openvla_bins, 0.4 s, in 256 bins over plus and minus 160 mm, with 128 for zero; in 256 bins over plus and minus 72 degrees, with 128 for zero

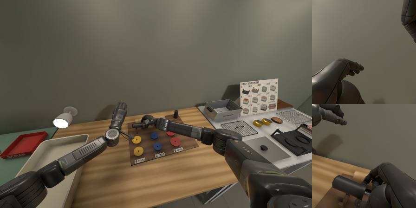R -101 155 766, -58 60 55, -22 -76 61, 18, tips 15 24 124, 16 69 125, 7 45 63, -10 43 56, -22 42 51. L -238 60 719, -36 -11 93, -39 92 -4, 96, tips 15 12 123, 21 -106 124, 4 -106 125, -13 -107 122, -28 -104 102. Base. Head -15 36. Camera 646, 0 -80 -59

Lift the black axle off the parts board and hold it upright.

137 101 111 123 117 142 6 128 128 128 128 128 128 128 128 128 128 128 128 128 128 128 128 128 128 128 128 128 255 128 128 128 128 128 128 128 128 128 128 128 128 128 128 128 128 128 128 128 128
